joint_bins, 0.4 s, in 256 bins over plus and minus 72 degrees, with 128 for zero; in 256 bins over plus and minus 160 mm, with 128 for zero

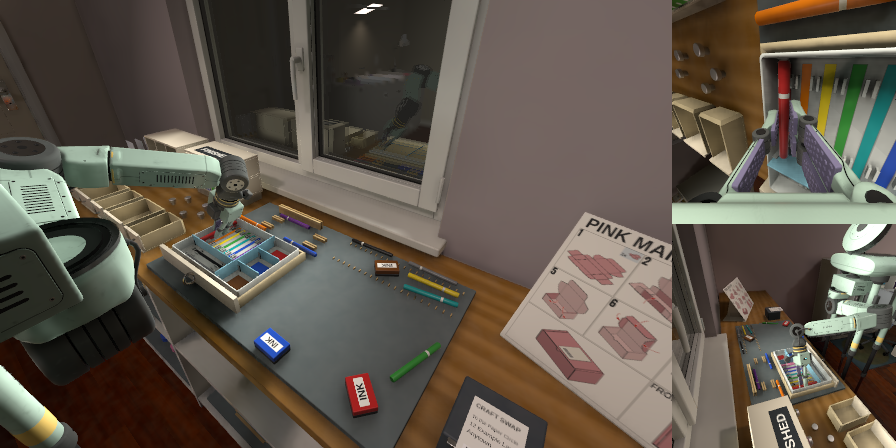R joints -87 105 100 115 108 89 -29, 610 357 51, -1 51 -86, 0 -86 -51, 12. Torso joints 584. Base. Camera 207 -396 563, 67 51 -54, 61 -79 0

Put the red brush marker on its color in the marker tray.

128 128 128 128 128 128 128 58 128 128 128 128
